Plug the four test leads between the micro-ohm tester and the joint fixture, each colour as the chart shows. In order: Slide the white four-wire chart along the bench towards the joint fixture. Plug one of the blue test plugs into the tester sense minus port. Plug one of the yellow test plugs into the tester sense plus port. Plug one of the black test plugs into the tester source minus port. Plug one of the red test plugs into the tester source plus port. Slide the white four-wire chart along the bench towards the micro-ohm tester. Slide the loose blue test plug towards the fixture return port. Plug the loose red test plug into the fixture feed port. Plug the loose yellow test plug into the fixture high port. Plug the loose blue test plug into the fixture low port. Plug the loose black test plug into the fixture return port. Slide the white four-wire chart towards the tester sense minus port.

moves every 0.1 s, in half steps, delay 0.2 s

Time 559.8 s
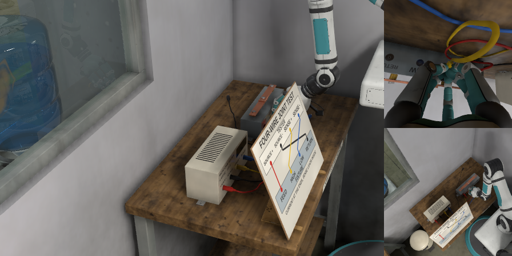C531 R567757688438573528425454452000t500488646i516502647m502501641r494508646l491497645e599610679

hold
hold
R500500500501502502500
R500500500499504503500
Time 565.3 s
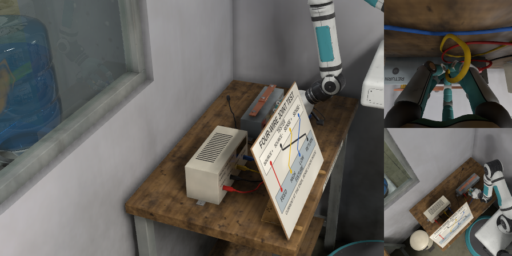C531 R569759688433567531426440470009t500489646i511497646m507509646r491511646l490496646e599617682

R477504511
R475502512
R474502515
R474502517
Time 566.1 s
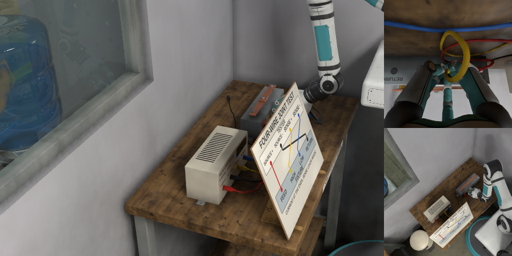C531 R568759688434568530425441470008t500488646i512495646m508508646r492510645l491495646e598616681

hold
hold
R481502512
R490498508
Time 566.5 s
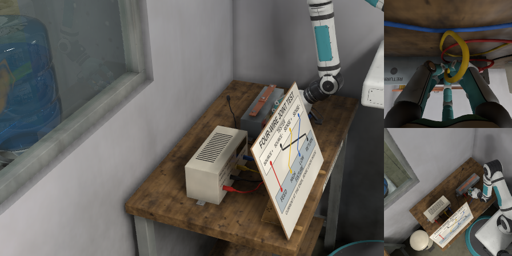C531 R568759688433568531425440470008t500488646i512495646m508507646r492510645l491495646e598617681

R496498506
R501500502m479474472r520474475l531513472
R503500501t500516489i477508482m485482482r514482484l521509482
R504500500t500498497i498501495m498500495r501499496l500502495
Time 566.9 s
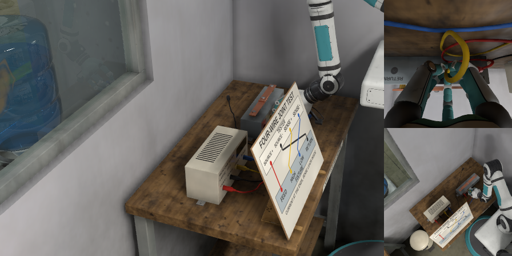C531 R568759688433568531426440470008t500488646i512496646m508508646r492510645l491495646e599616682

Rt500486500i514496500m508513500r492512501l484496500
R504498499t500483501i517495501m510515501r490514502l481494502
R506494498t500483502i517494502m511515502r490514503l482494503
R506494498t500493501i508497501m505507501r496506501l492497501
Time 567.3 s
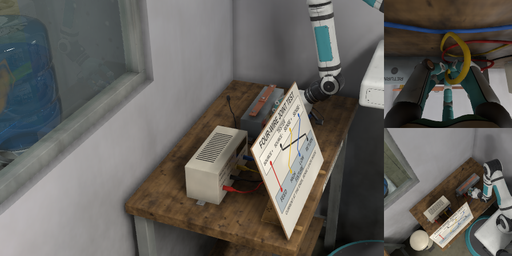C531 R568759688433568531426440470020t500481645i517495645m510514644r489515644l484495644e599617682

R504494499i502499500l498499500
R504492499t500501500
R506486498t500501500i499501500
R506482498500502500500
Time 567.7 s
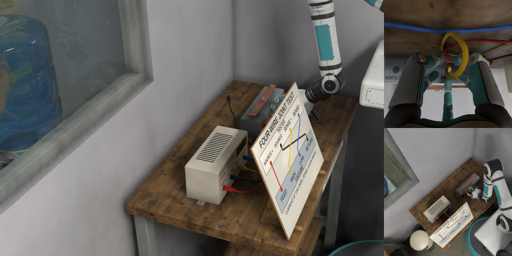C531 R569758688433568531426441470044t500470647i529491646m518524646r483524646l472491646e600615682

R509484501499506498500
R512492504500512496500i499500500
R516494509502516493500
R517492511501522491500
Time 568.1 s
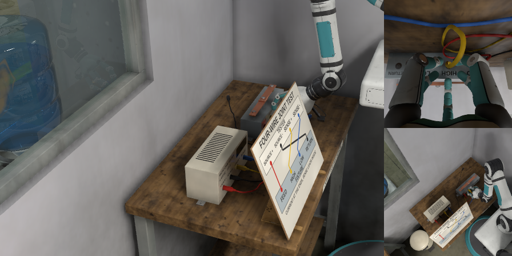C531 R571755688435569533424441472043t500471647i528491646m518524646r483524646l472491646e600612680

R521490511501528491500
R524492512501530491500
R526492516503532492500
R528490517503534492500i498498500r500499501
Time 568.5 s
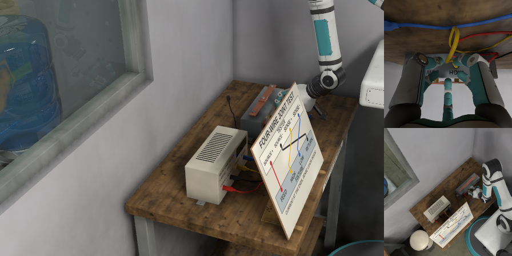C531 R574754690444572542418446484043t500471647i529492647m518524646r483524646l472491646e597609676

R530490516503536492500
R528490517504536494500i495497499
R526490516505536496500
R526492516505534496500i496499499
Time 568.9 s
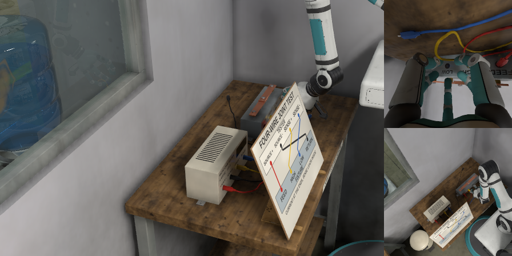C531 R580752694461574555413451504043t500471647i530492647m518524646r483524647l472491646e593606670

R523492515506534498500
R523492515504536500500i500501500
R522492513505536502500i501501500
R522494513505536502500i502501500
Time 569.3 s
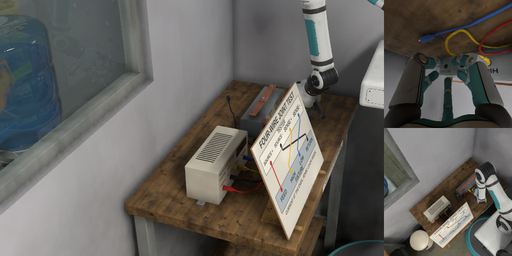C531 R586751698478572565416452525043t500471647i526490646m518524646r483523647l472491646e590604664

R520496514505536502500
R520496512504534505500
R520496512505534507500
R518496512505534507500
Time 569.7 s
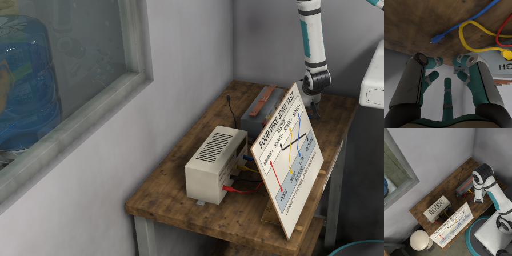C531 R591750701498570572428449547043t500471647i527491646m518524646r483523647l472491646e587604660

R517498511503534507500
R514500509503534507500
R514500509503534507500
R513500510504534509500
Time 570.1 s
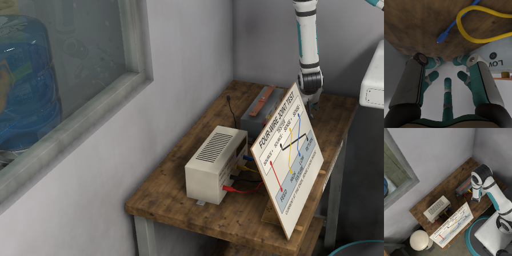C531 R595749703510568573443444561043t500471647i528491646m518524646r483523647l472491646e586605659

R512502508504534509500
R511506506502532510500
R509508505502530510500
R509508505501528508500
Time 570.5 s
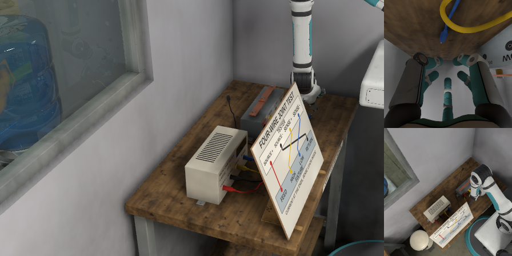C531 R598749705525567570464439571043t500471647i528491646m518524646r483523647l472491646e586606659

R504508505502522506500
R503508501502518506500
R502508499500514506500
R503506501500510504500
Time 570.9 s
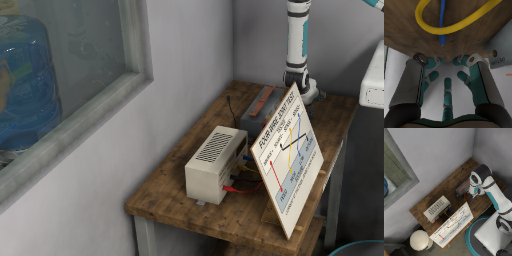C531 R599752706534568565483437575043t500471647i528491646m518524646r483523647l472491646e586607661

R503502501501506502500
hold
hold
R505512496500502500500
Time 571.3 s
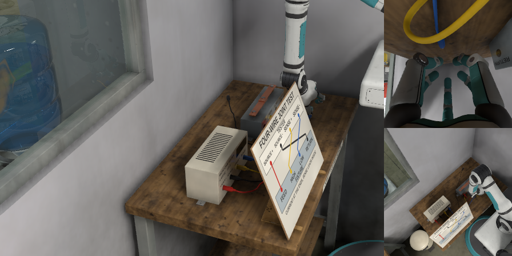C531 R599753706537569562492436576043t500471647i528491646m518524646r483523647l472491646e585609661

R507526491500506500500
R509536490500506500500
R509540490498504501500
R508536493498502501500
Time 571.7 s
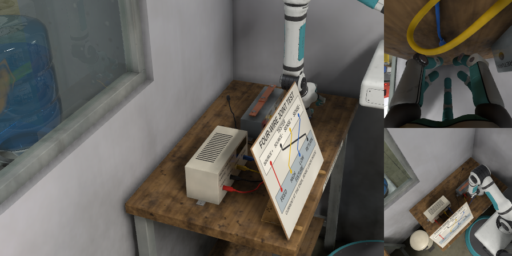C531 R600756705539569561493436576043t500471647i528491646m518524646r483523647l472491646e584612661

R503524497
R502514499
R499508498t500501500i499500500r502498499
R497506499t500502501i495501500m498497500r504495499l504502500
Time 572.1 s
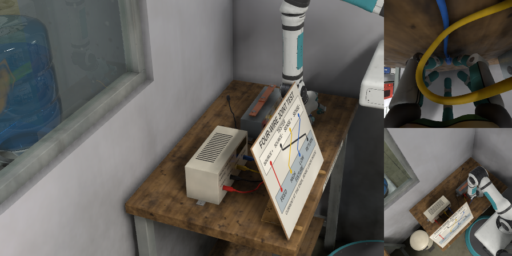C531 R601764703540569560495436577042t500473646i528491646m518524646r483523647l472491646e581619662

R497506499t500505502i492502501m496494501r506493500l507503501
R499506498t500507501i490502500m494492500r507491500l510503500
R499506498t500508501i489502500m493491500r507490500l511504500
Rt500508501i488502500m493490500r503495500l512504500
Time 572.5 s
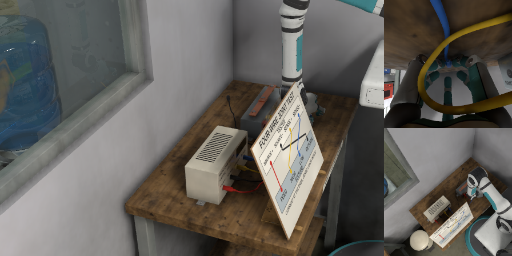C531 R601765703540569560495436577033t500478645i524493647m516522646r486519647l475492647e581620662

R500504500t500504501i492499499m495494500r503495500l505502500
R500504500t500504500i490498498m497496500r502497500l506502500
R500504500t500505497i486498494m496495496r504494496l507502496
R497506499t500512494i476501488m491487491r510487490l516505490
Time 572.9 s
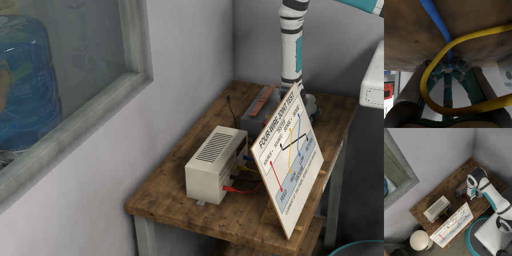C531 R600766702540569560495436577013t500486647i520500649m509512647r491512647l486496647e580621662

R497506499t500516490i469502482m487482486r513482485l522507485
Rt500514492i472500484m489485489r511485488l518506488
R500504500500502500500t500512493i475499487m491486490r509487490l516506490
Ri477498488m492487491r509488491l514505491
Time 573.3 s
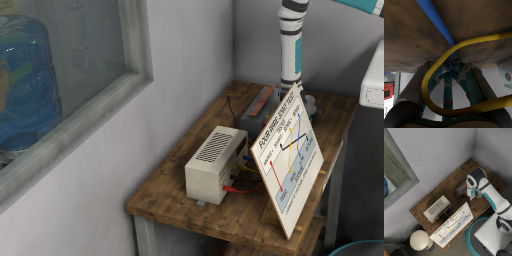C531 R600766701540569560495436577004t500489646i516504647m505509645r495507645l492497645e580622661

Rt500511494m492488491r508489491l513505491
Rt500510495i478497489m493489492r508489492l513505492
Rt500509495i479497490r507490493l512504493
R501498502i480497490m494490493r507491493l511504493
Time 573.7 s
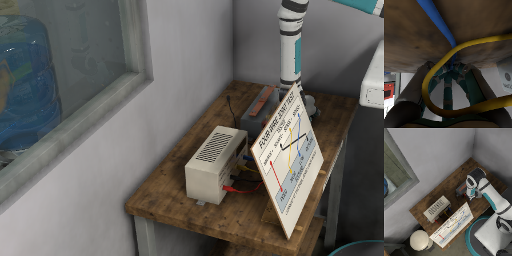C531 R600766701540569560495436577004t500490646i516505648m505509645r495507645l492497645e579622661

R501492502t500508495i481496491m495491494r506491494l510504493
R503484501t500507496i482496492m495492495r506492495l509503494
R502476499i483497492m496494496r506493495
R502468499i484498492
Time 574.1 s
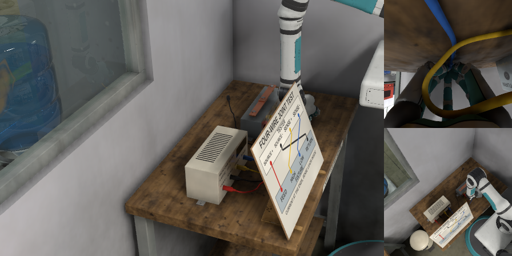C531 R599765702540569560495436577003t500489646i516503648m505508644r494507645l491497646e580621661

R503462501t500506497i486497493m497496497r505495496l507503496
R503460501t500503498i489496495m499498499r503497498l504502498
R503464501t500503499i490496497m500499500r502498499l503502499
R502472499i490497496l503502498
